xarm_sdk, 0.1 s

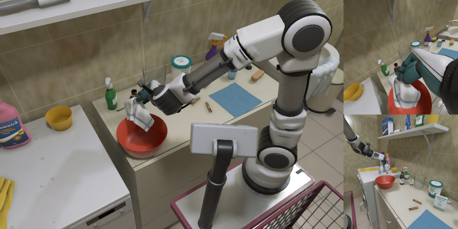R 674 204 273, 57 43 -71, 60 -80 0, 0, tips 13 39 124, 21 47 125, 3 50 126, -12 47 122. Camera -14 513 934, 59 -39 -71, -53 -85 2
arm.set_servo_cartesian([673.7, 204.4, 272.6, -179.8, -45.1, 36.6])
arm.set_gripper_position(0)
arm.move_thumb(12.8, 38.9, 123.8)
arm.move_index(21.5, 47.3, 124.7)
arm.move_middle(3.2, 49.9, 125.7)
arm.move_ring(-12.4, 47.3, 121.9)

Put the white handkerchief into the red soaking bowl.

arm.set_servo_cartesian([673.5, 204.6, 241.2, -179.8, -44.6, 36.6])
arm.move_thumb(20.6, 78.0, 100.9)
arm.move_index(17.5, 23.8, 111.0)
arm.move_middle(4.8, 37.3, 118.0)
arm.move_ring(-12.4, 47.4, 122.0)
